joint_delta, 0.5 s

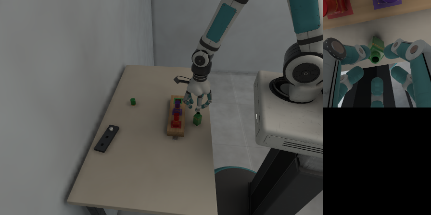R joints 9 19 141 -1 19 136, 382 -52 121, 0 0 -100, -82 -58 0, 40, tips 0 -28 146, 27 -9 147, 17 23 147, -17 23 147, -27 -9 147. Torso joints 804. Base. Camera 322 670 771, 22 -69 -68, -96 -29 -2

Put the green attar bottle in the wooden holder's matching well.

R500546516494441404499t500500500i500500500m500500500r500499500l499500500
